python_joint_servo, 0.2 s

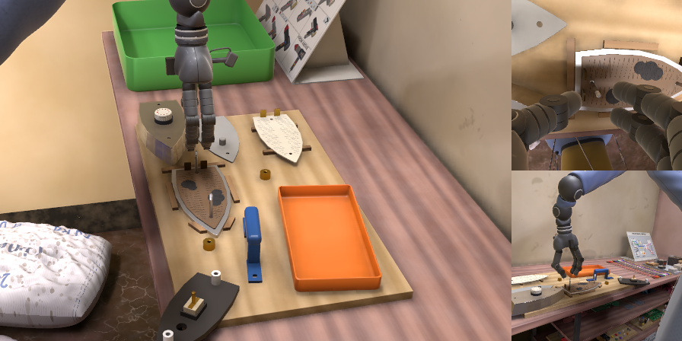R joints 135 9 -126 117 -59 33 -74, 614 -13 107, -3 -20 -98, -14 -97 20, 30, tips 0 -27 177, 15 25 178, -15 25 178. Torso joints 548. Base. Camera 220 -1218 830, 34 78 -53, 93 -38 3
arm.servo_j([2.361, 0.159, -2.192, 2.039, -1.038, 0.570, -1.285])
arm.gripper.move(0.030)
arm.move_thumb(0.000, -0.027, 0.177)
arm.move_index(0.015, 0.025, 0.178)
arm.move_middle(-0.015, 0.025, 0.178)
torso.move(0.548)
base.move(0.000, 0.000, 0.000)

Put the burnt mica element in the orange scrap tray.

arm.servo_j([2.345, 0.155, -2.195, 2.039, -1.035, 0.555, -1.279])
arm.gripper.move(0.020)
arm.move_thumb(0.000, -0.022, 0.177)
arm.move_index(0.015, 0.020, 0.178)
arm.move_middle(-0.015, 0.019, 0.178)
